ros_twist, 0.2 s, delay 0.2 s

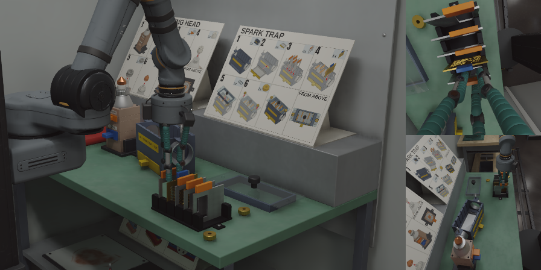R 362 -120 94, -1 0 -100, -87 -49 1, 22. Camera -563 -1228 625, 65 70 -29, 73 -68 1

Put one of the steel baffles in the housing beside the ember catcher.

twist: {linear: {x: 0.000, y: 0.000, z: 0.000}, angular: {x: 0.00, y: 0.00, z: 0.00}}
gripper: {position: 0.000}
